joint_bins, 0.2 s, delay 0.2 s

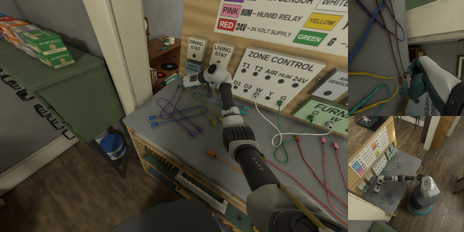R joints 60 28 58 -125 75 82, 712 -309 898, 58 -19 -79, 31 95 0, 12, tips 17 27 106, 18 64 107, 6 43 74, -10 40 66, -21 39 59. Torso joints 223. Base. Head -17 39. Camera 147 -29 1316, 64 -23 -74, -29 -96 4

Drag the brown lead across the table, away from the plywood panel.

135 125 109 128 120 116 30 128 128 128 128 128 128 128 128 128 128 128 128 128 128 128 128 128 128 128 128 128
